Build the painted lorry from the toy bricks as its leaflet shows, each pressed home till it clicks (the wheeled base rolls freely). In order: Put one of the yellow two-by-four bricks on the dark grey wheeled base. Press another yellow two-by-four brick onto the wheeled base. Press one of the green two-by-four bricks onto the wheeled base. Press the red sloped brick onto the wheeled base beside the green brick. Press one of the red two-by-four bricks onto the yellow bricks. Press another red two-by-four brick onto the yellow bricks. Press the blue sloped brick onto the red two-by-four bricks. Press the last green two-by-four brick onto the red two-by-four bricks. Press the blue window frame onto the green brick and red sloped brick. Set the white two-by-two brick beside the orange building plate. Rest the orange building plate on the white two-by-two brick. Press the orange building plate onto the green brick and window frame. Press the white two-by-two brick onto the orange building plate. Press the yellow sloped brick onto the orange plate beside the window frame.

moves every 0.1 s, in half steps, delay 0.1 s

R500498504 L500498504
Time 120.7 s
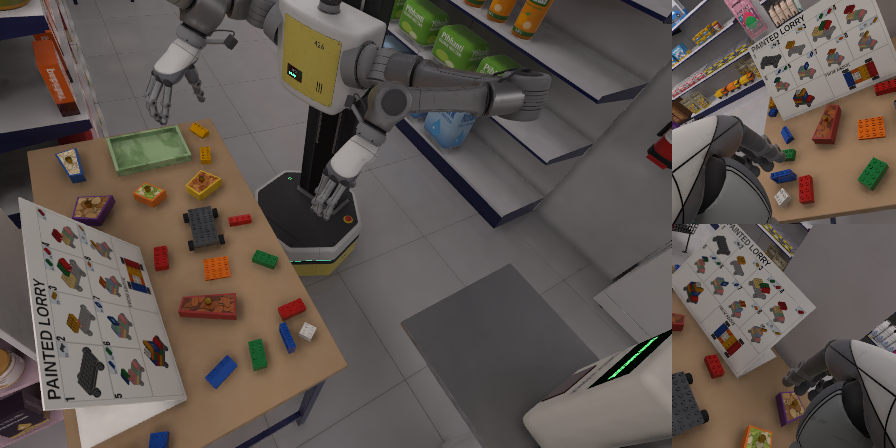C550 R431640442500600500439500421104t509490633i525612635m507613635r489613631e381599521 L525646391500600500561500579104t509510633i525388635m506387635r489387631e627596439

R492508514500504500500
R480522530500512500500
R463540551500522500500
R451556569500532500500
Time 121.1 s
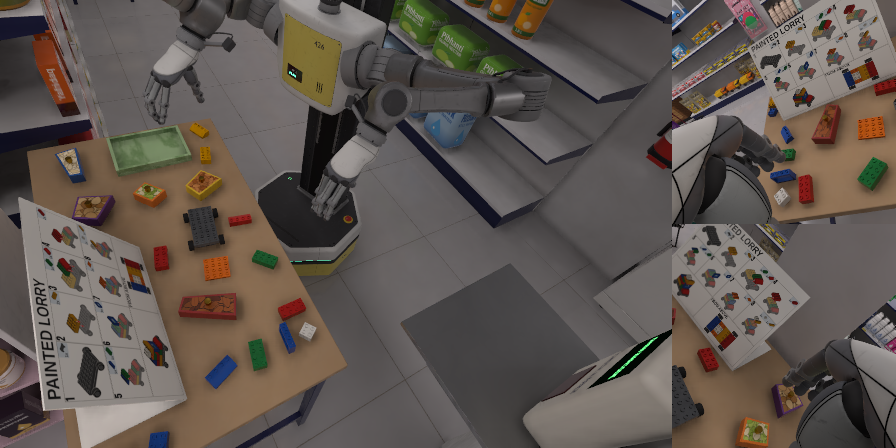C550 R428643447500600500434500425104t509490633i525612635m507613635r489613631e380599523 L526647391500600500561500579104t509510633i525388635m506387635r489387631e627596439

R447560577500534500500
R451556573500532500500
R461544557502526500500
R475532538502518500500e492494526
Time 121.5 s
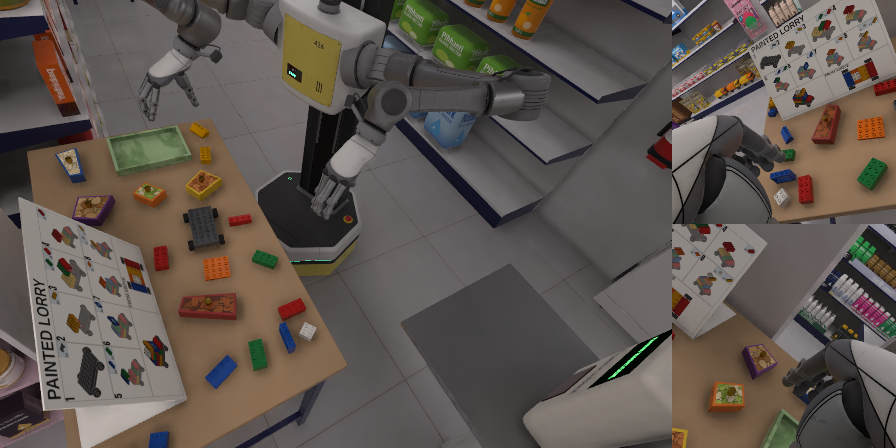C550 R417656462500600499418500443104t509490633i525612635m507613635r489613631e374605534 L525646391500600500561500579104t509510633i525388635m506387635r489387631e627596439

R486516520502510500500e498480516
R496504510
hold
R498498502
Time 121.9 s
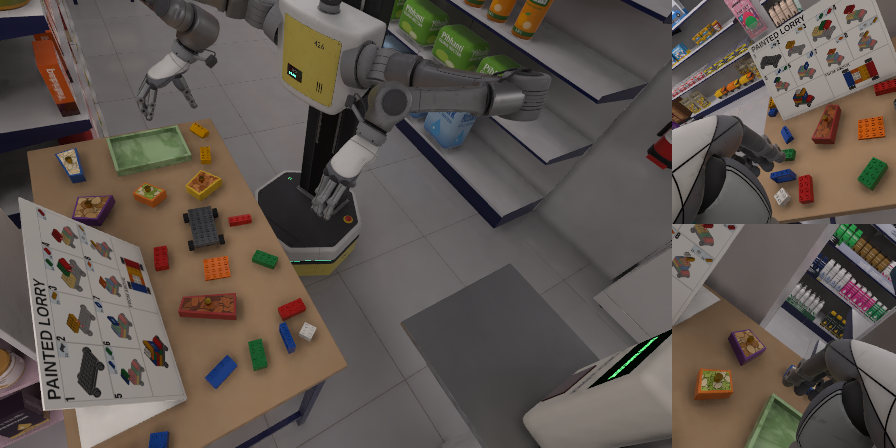C550 R414660465500600500415501448104t509490633i525612635m507613635r489613631e373603538 L526646391500600500561500579104t509510633i525388635m506387635r489387631e627596439

hold
Li499500500m500502500
Li497500500m499521498r499511501
Li494500500m498547484r499545493
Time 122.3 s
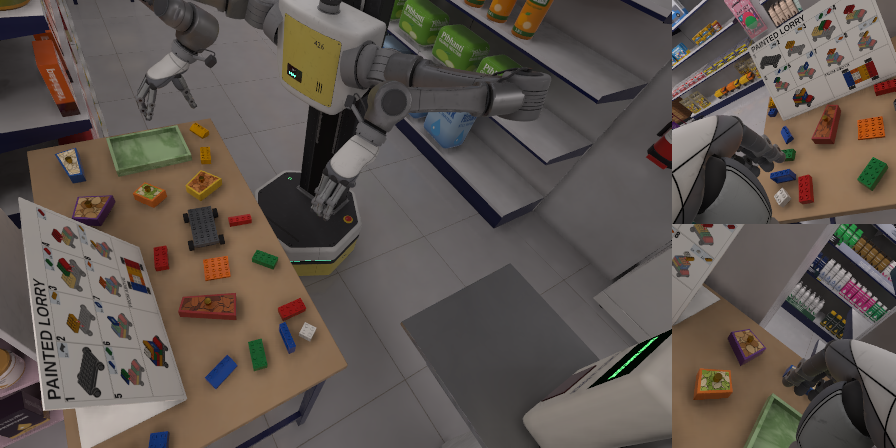C550 R414659465500600501415501448104t509490633i525612635m507613635r489613631e373603538 L525646391500600500561500579104t509510633i524388635m506389635r489387631e627596439

Li493500500m500558458r500563468
Lm501541454r501553444
Lm502517468r502524451
hold
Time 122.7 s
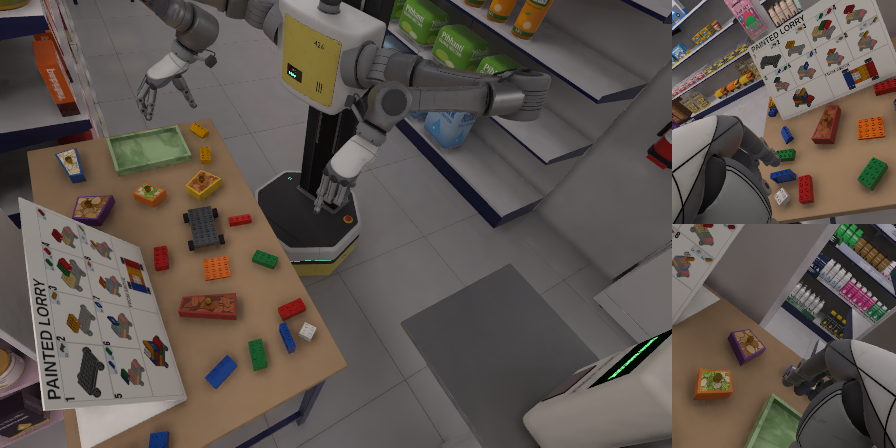C550 R414659465500600501415501448104t509490633i525612635m507613635r489613631e373603538 L525646391500600500561500579074t509510633i517389635m506452591r489456587e627596439

Lm500501493r500500492
Lm500500495r500499497
B501501497
B503504490
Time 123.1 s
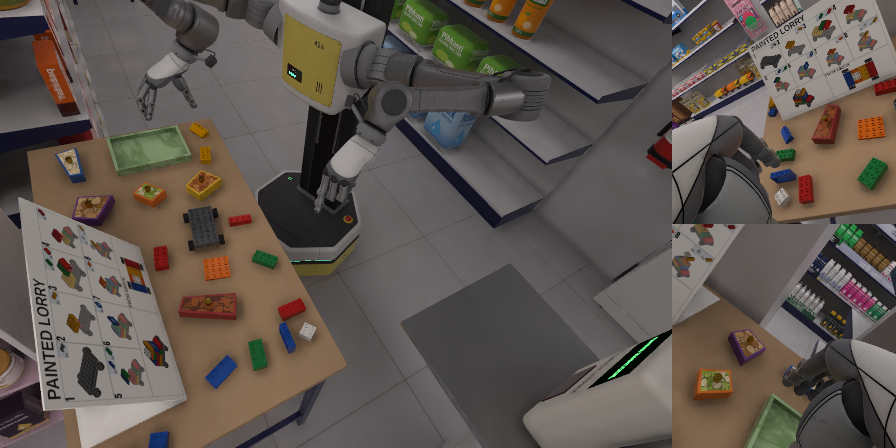C550 R414659465500600501415501448104t509490633i525612635m507613635r489613631e373603538 L525646391500600500561500579073t509510633i517389635m506453581r489457572e627596439

B506508480
B510512470
B513515461
B516518453
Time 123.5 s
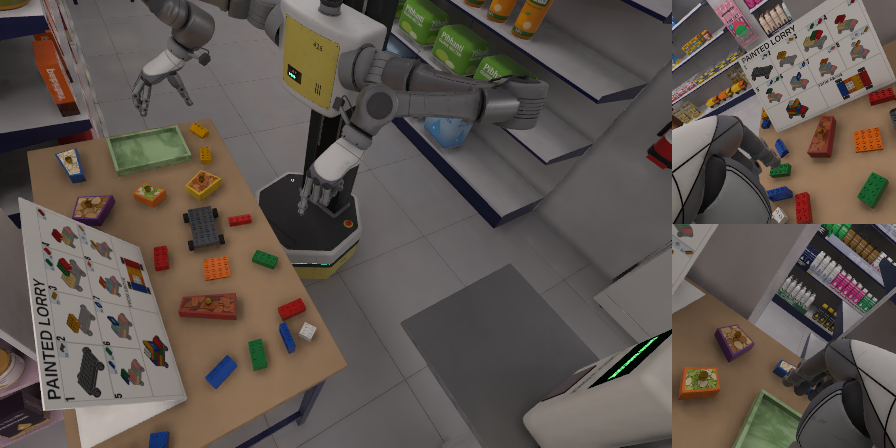C550 R409659468500600500411501454104t509490633i525612635m507613635r489613631e373603542 L515646386500600500566500575073t509510633i517389635m507453580r489456571e621596429

B518522445
B521524437
B523526431
B524527428
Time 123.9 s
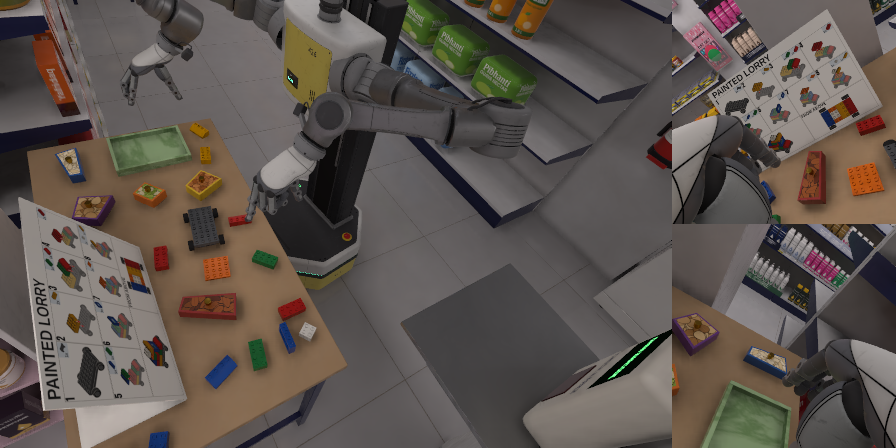C550 R399659477500600500404501471104t509490633i525612635m507613635r489613631e376603555 L489646377500600500579500562073t509510633i517389635m507453580r489456571e602596403

B526529424
B527529422
B526529421
B526529422
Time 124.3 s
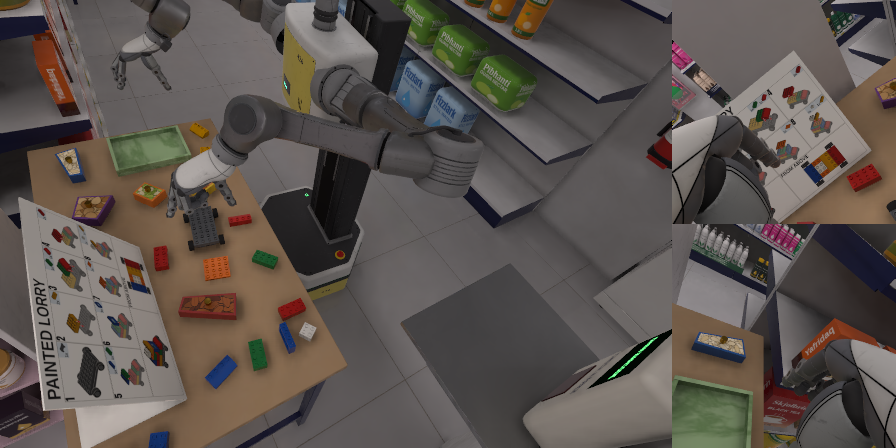C550 R388659490501600500400501494104t509490633i525612635m507613635r489613631e384603572 L451647373500600500591500542073t509510633i517389635m507453580r489456571e568596372

B526529424
B525528428
B523526432
B521524437
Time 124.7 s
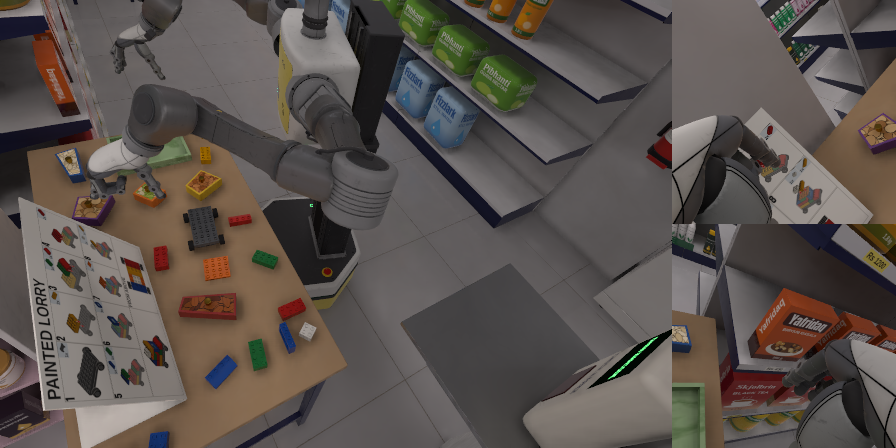C550 R380659506501600500401501517104t509490633i525612635m507613635r489613631e396603587 L415647377500600500598500520073t509510633i517389635m507453580r489456571e528596349

L502496504 B518521444
B515518452
B513515461
R504498502 B510512470
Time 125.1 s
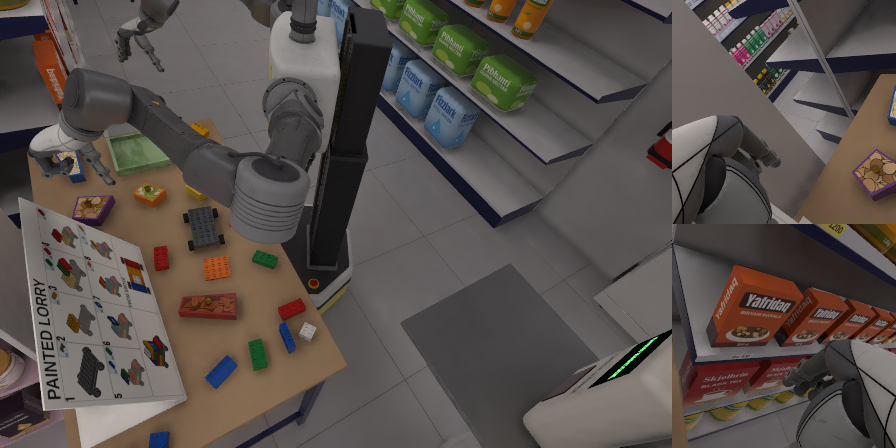C550 R378660518501600500406501533104t509490633i525612635m507613635r489613631e406603596 L391646385500600500600500503073t509510633i517389635m507453580r489456571e495596339

B506508480
B503504490
hold
hold
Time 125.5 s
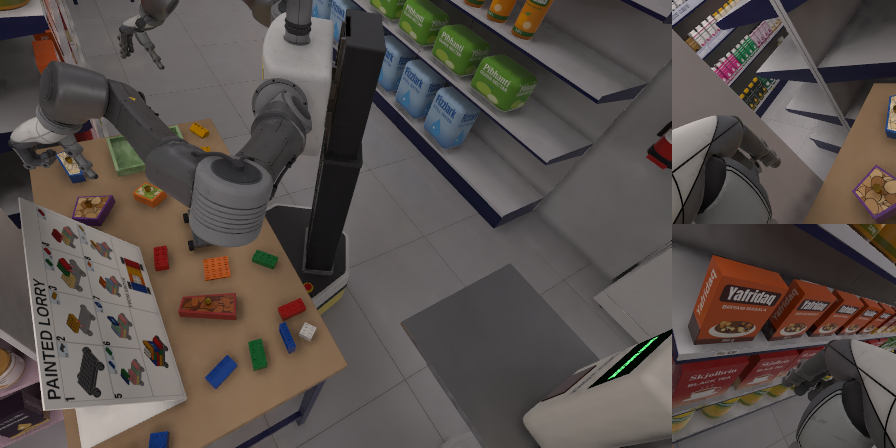C550 R377659522501600500407501538104t509490633i525612635m507613635r489613631e411603599 L383647389500600500600500498073t509510633i517389635m507453580r489456571e482596336

hold
hold
L514486484502498500500t501496501i500502501
L531474464504496500500t501493501i499506501
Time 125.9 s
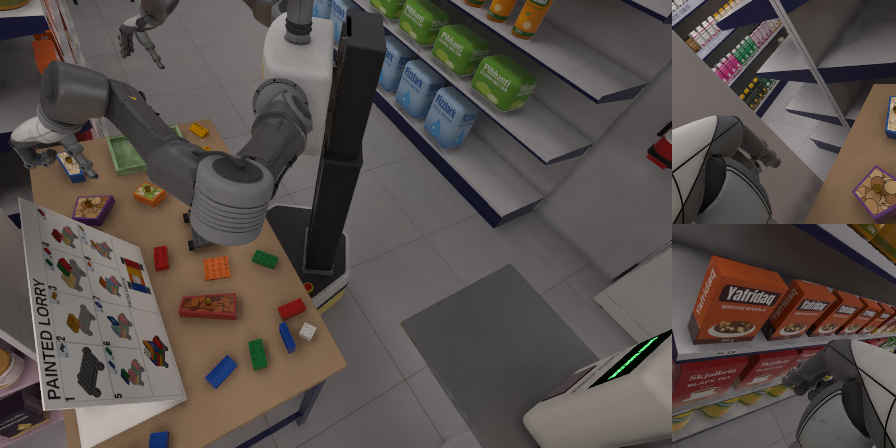C550 R377660522501600500407501538104t509490633i525612635m507613635r489613631e411603599 L384646388500600500600500498073t509510633i517389635m507453580r489456571e482596336

L553472437506494500500t501490500i499509500
L569478415506492500500t502490500i500510500
L575484403508492500500t501491500i500509500e590582487
L575490401508492500500t500491501i500509501m500500499r500500499e584576497
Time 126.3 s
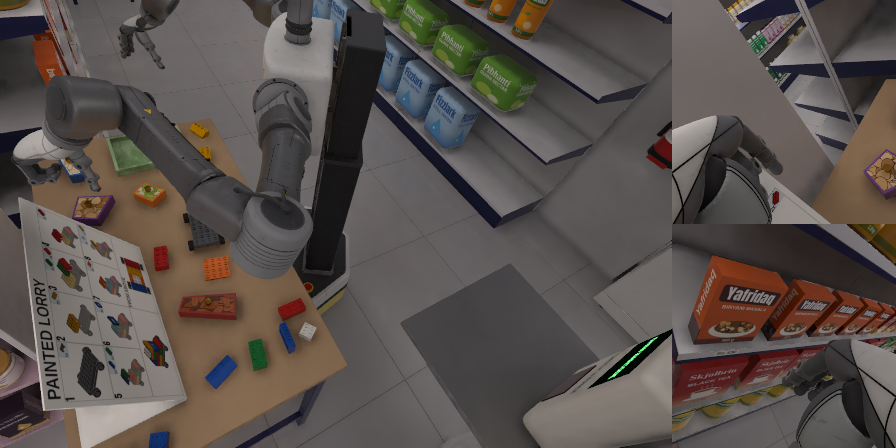C550 R377659522501600500407501538104t509490633i525612635m507613635r489613631e411603599 L396641373499600505600501504055t511498634i516401636m507453580r489456571e497609332

L572492399506490498500t500499500i500500499m500499500r500501500e578568503
L570492397508490498500t500501500i500498500m500499500
L570492397508490500500t500489500i501511500m500500498r500500499
L570494395508490500500t500501500i500501500m500501500r500499500
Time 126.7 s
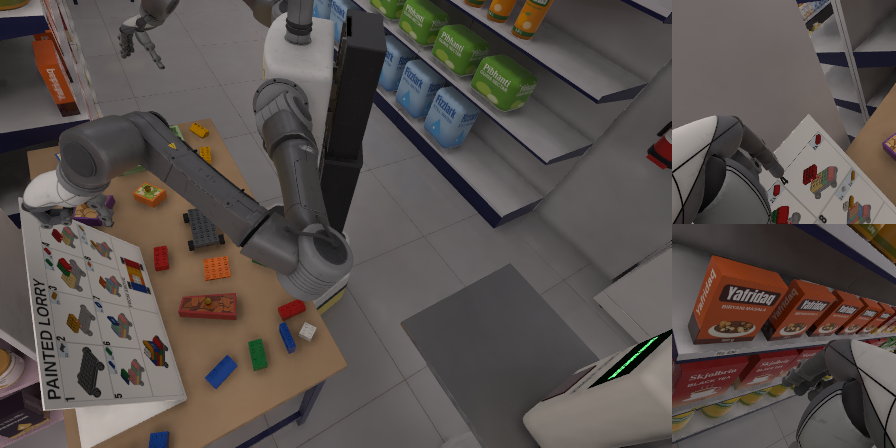C550 R377659522501600500407501538104t509490633i525612635m507613635r489613631e411603599 L411640350498599512599501511050t511494634i516404636m507452580r489457571e515626332

L566494393508490498500t500499500i500501500
L562494391508488500500t499505499i499494499m500500501r500500501e532518512
L556494389508488500500
L554494387508488500500i500498500
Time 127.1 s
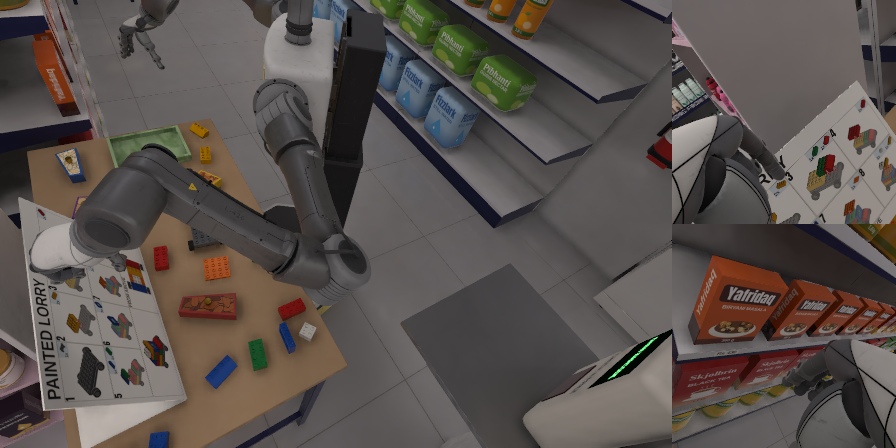C550 R377660522501600500407501538104t509490633i525612635m507613635r489613631e411603599 L425639326496598519598501519047t512492634i516406635m507453580r489456571e525635335

L546492383510488502500
L540490381510486502500
L534488379508486502500e476474490
L526484380508486504500e464462487
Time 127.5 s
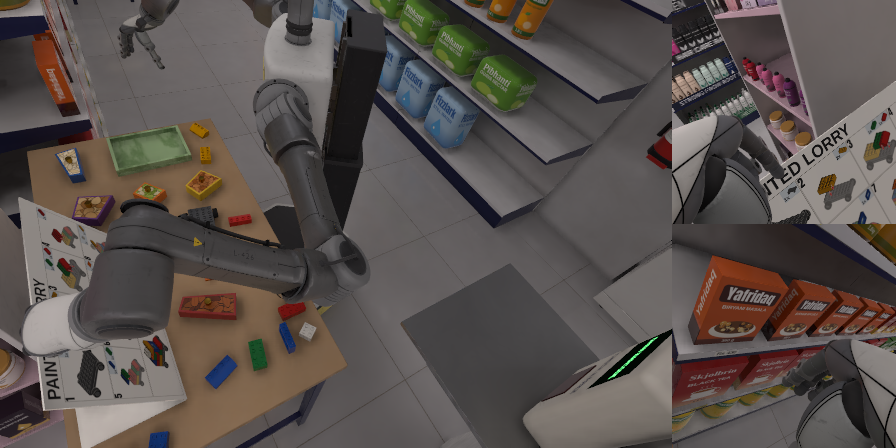C550 R377659522501600500407501538104t509490633i525612635m507613635r489613631e411603599 L434638301492596528596500528048t511493634i516405636m507453580r489456571e524636335

L520488380510486504500e448454483
L514500382510486504500e436452485
L509534404506486502500e448470489
L505570432502490502500
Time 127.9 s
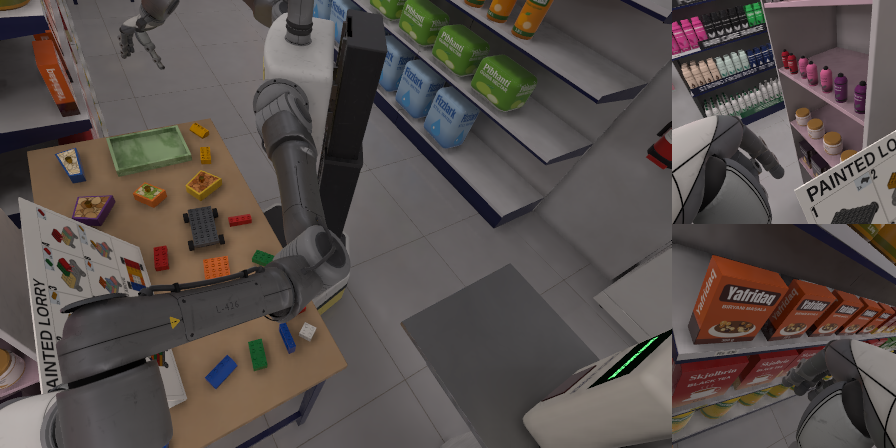C550 R377660522501600500407501538104t509490633i525612635m507613635r489613631e411603599 L437638275486592536593500537048t511493634i516405636m507453580r489456571e513626332

L503594454500492502500
L504606470500494502500
L502616482
L502620488e498552502
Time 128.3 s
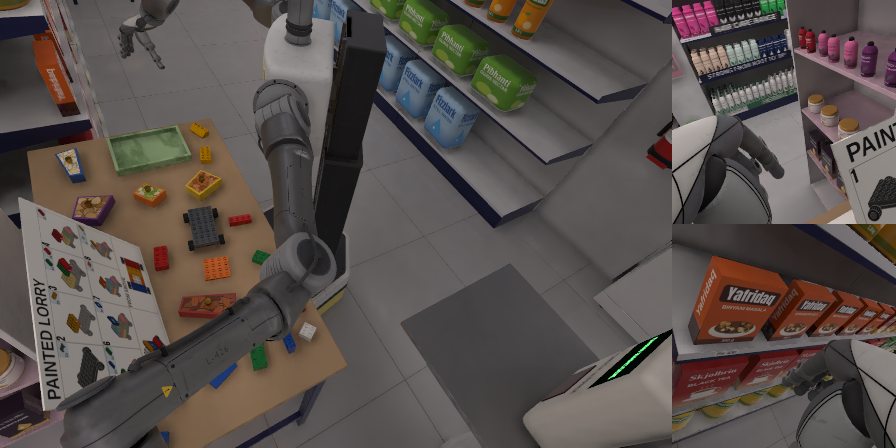C550 R377659522501600500407501538104t509490633i525612635m507613635r489613631e411603599 L437660266483591537591500541048t511493634i516405636m507453580r489456571e508631331

L502622492498498500500
L502620494
L502612498
L502598500500498500500
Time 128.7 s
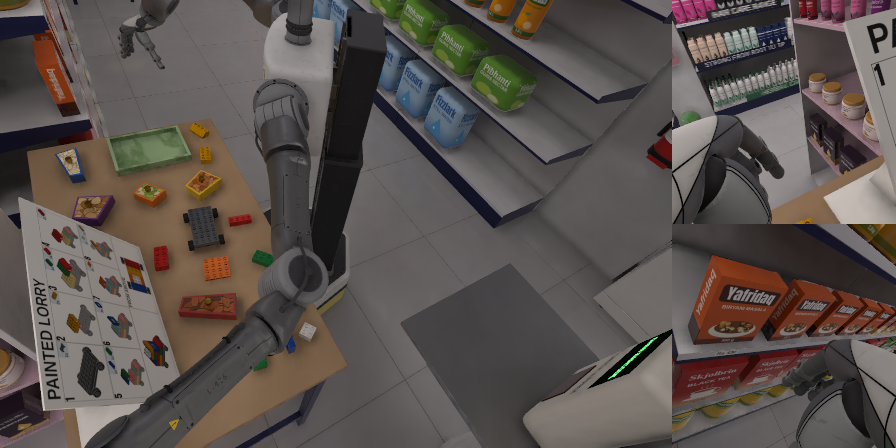C550 R377659522501600500407501538104t509490633i525612635m507613635r489613631e411603599 L437687264483591537591500541048t511493634i516405636m507453580r489456571e507643332

L502570502
L502540500
L502516502
hold
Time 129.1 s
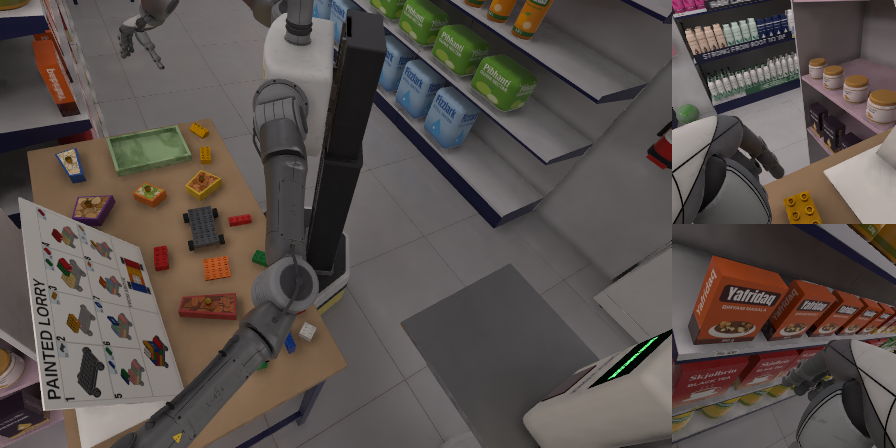C550 R377659522501600500407501538104t509490633i525612635m507613635r489613631e411603599 L437701263483591538591500542048t511493634i516405636m507453580r489456571e504651333

hold
hold
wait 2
L502494502
L502494504
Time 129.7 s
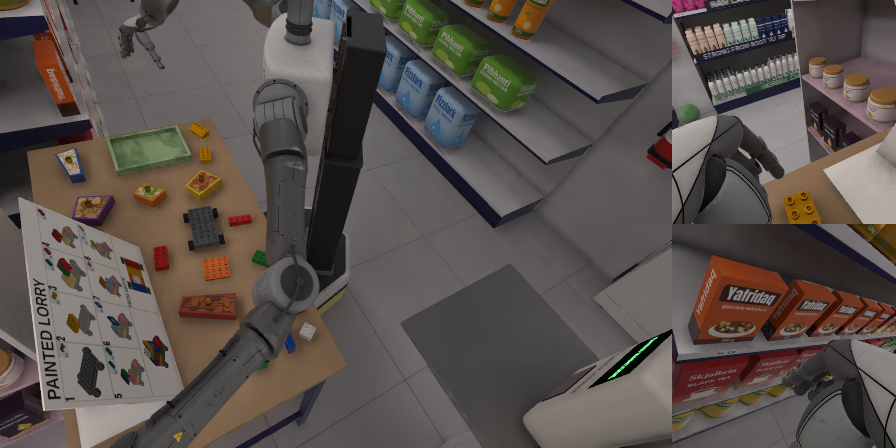C550 R377659522501600500407501538104t509490633i525612635m507613635r489613631e411603599 L437701264483591537591500542048t511493634i516405636m507453580r489456571e504652333

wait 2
L502496502
hold
L500500506
L496506514498502502500
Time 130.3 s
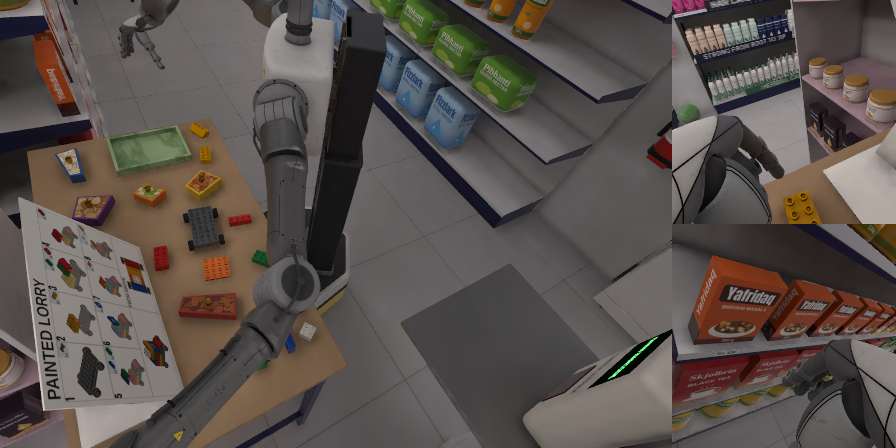C550 R377659522501600500407501538104t509490633i525612635m507613635r489613631e411603599 L437700264483591537591500542048t511493634i516405636m507453580r489456571e504652333

L494516516
L498528508500502500500
L500532504
L500528502
